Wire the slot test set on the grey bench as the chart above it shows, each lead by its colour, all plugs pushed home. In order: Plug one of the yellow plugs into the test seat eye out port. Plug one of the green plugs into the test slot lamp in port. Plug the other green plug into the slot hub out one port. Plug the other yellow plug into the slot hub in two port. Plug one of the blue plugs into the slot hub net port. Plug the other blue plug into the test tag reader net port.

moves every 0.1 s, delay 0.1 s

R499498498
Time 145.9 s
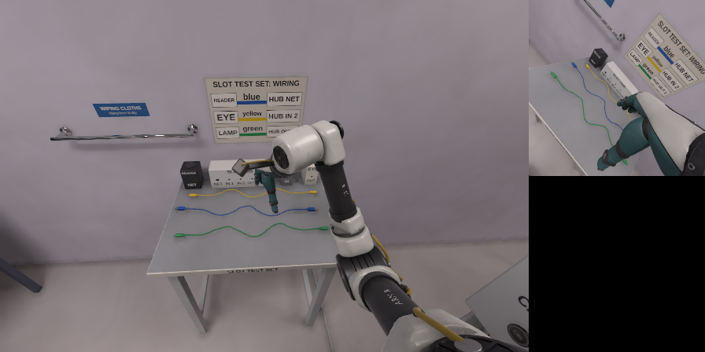C538 R501598358500600500463500593096t515488623i521606624m504606625r487607622l472604602e553611309

B502500500
B509499500
R499499500 B517499499
B526498498
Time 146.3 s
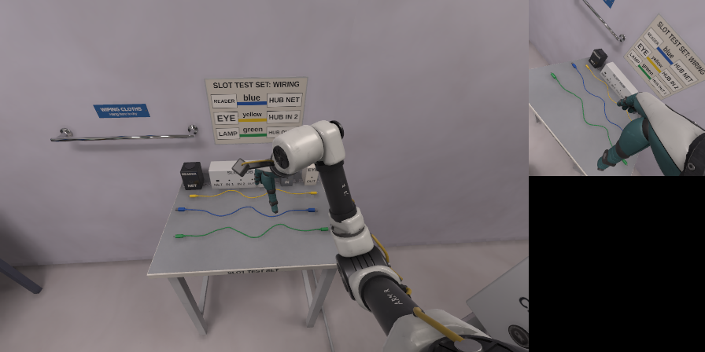C537 R500598358500600500463499593096t515488623i521606624m504606625r487607622l472604602e553611310

B533497498
B539497498
B544497498
B547497498
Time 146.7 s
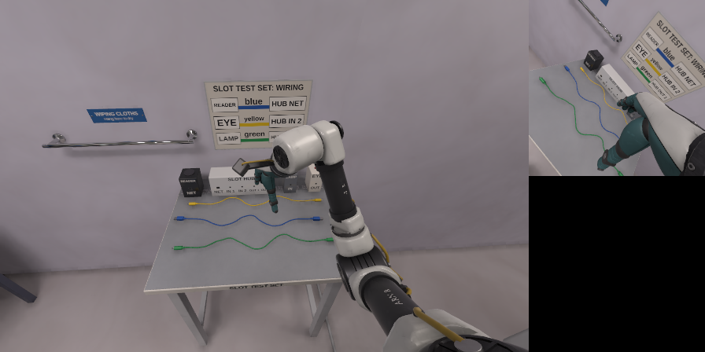C538 R501598358500600500463500593096t515488623i521606624m504606625r487607622l472604602e553611310

B547496498
B545496498
B543497498
B539497498
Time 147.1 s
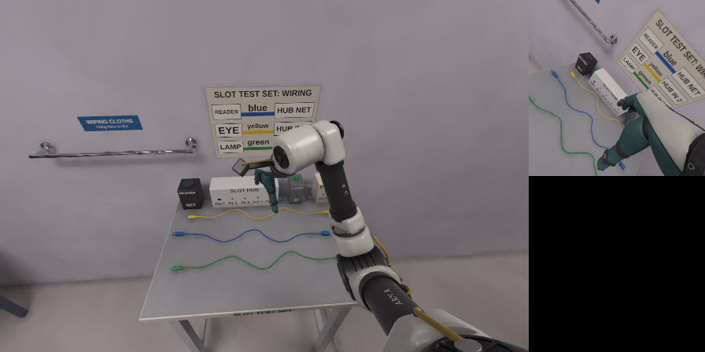C538 R501599357500600500463500593096t515488623i521606624m504606625r487607622l472604602e554611307

B534497498
B526498498
B517499499
B509499500
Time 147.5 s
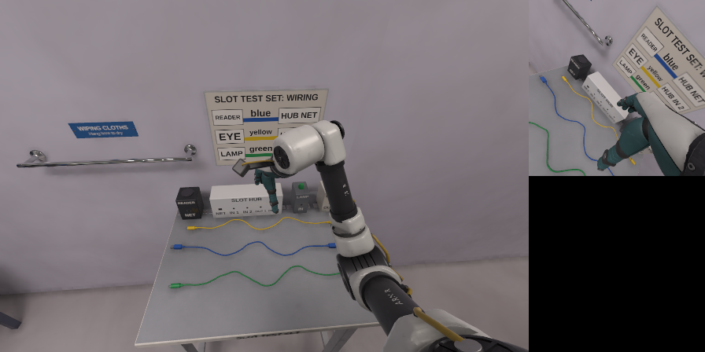C538 R501599357500600500463500593096t515488623i521606624m504606625r487607622l472604602e554610308

hold
hold
hold
hold
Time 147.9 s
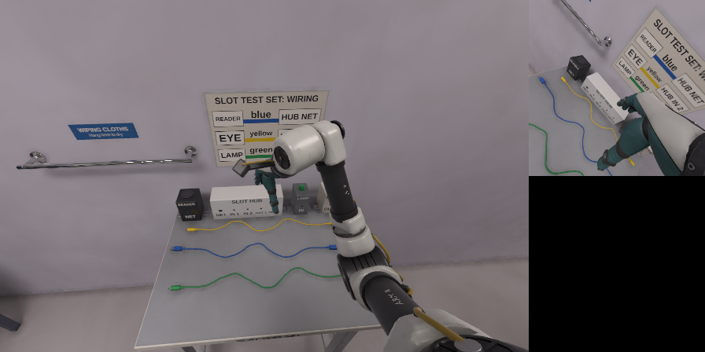C538 R501598357500600500463500593096t515488623i521606624m504606625r487607622l472604602e553611310

hold
hold
hold
hold
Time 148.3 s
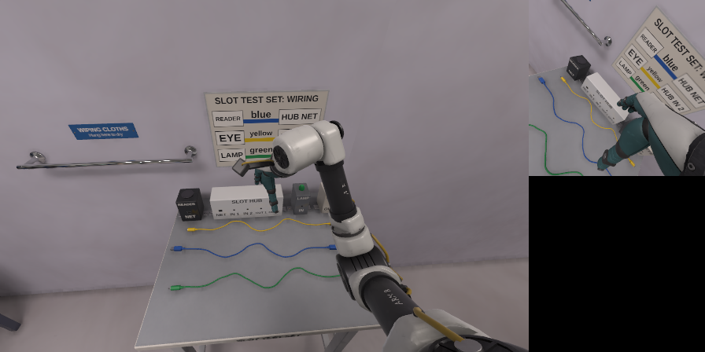C538 R501599358500600500463500593096t515488623i521606624m504606625r487607622l472604602e553611309

hold
Rm500497500
Ri498500500m500480498r500487501l500497502
Ri496500500m501453483r500460494l502476507
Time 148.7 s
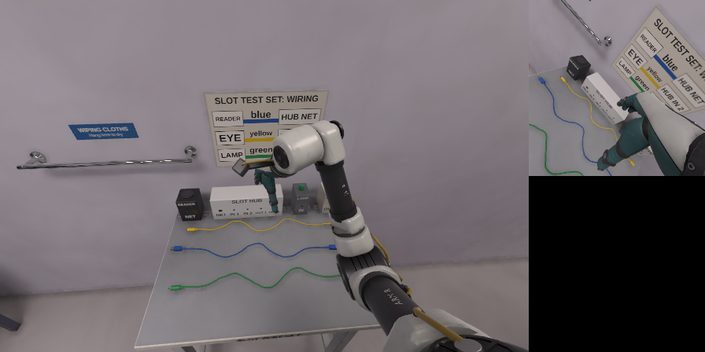C538 R501598358500600500463500593096t515488623i521606624m504604625r487606622l472604602e553611309

Ri495500500m502446459r502440468l506444494
Rm502463455r503452451l507441464
Ri498500500m501487470r502479456l504465454
Rr501496477l501494469
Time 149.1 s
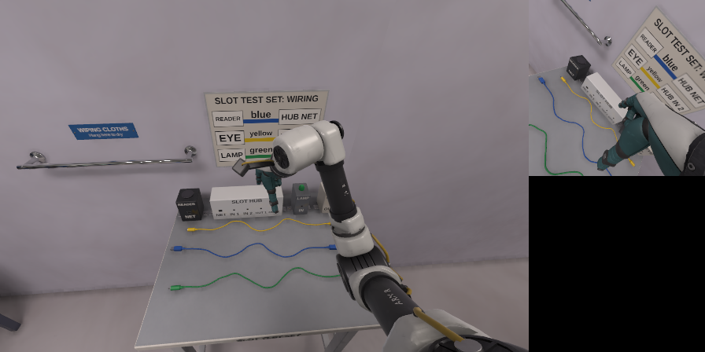C538 R501598358500600500463500593071t515488623i516604624m506544581r490541581l479539582e553611309

Rm500500496l500501487
R499498499t500502501i500498501r500500497l501501495
R496491502499501504500t500512501i500489501
R491480507497502510500i500488501
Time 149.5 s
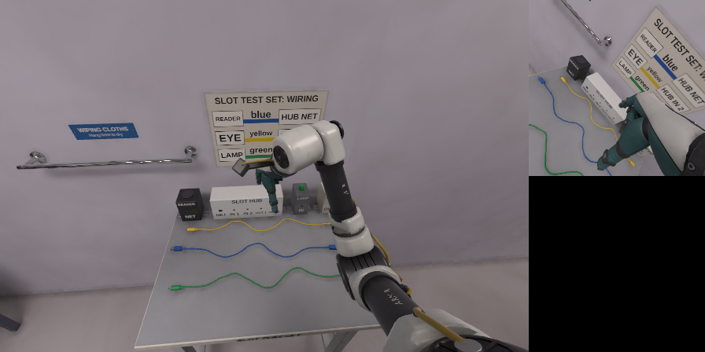C538 R501598358500600500463500593070t515489623i515604624m506544574r490540567l479539560e553611309

R487464513495505518500t500512501i500488498
R483450517492506525500i500488488
R483440517490507529500t500504497i501487483
R486437514489507530500t500506492i501490486
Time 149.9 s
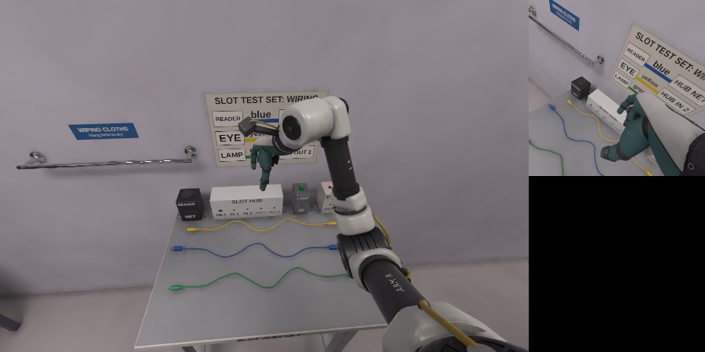C538 R494583363472596492469499595045t515503625i515583618m506544574r490540566l479539560e553602316

R489437511489507530500t500511484i501490494
R492438509488507530500t501510485i501490499
R494439508488507530500t501510490i501495500
R496441508487506529500t501510496i500496500
